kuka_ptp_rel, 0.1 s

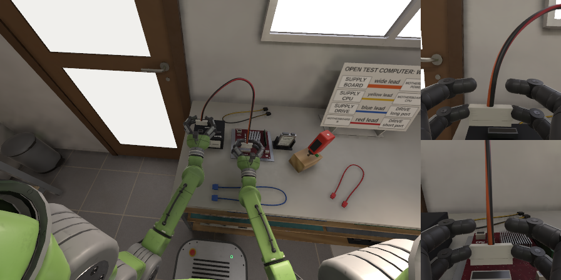R joints -18 -13 -4 103 72 22 7, 568 -121 945, 100 -1 0, -1 -100 0, 31, tips 18 -23 130, 18 23 130, -18 31 132, -18 -31 132. L joints -21 -13 9 99 70 24 5, 606 91 1039, 98 -1 17, -1 -100 0, 31, tips 18 23 131, 18 -24 130, -18 -32 132, -18 31 132. Torso joints 750. Base. Camera 105 7 1587, 58 5 -81, 9 -100 0

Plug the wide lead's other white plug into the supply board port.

L: GRIP(31.0)
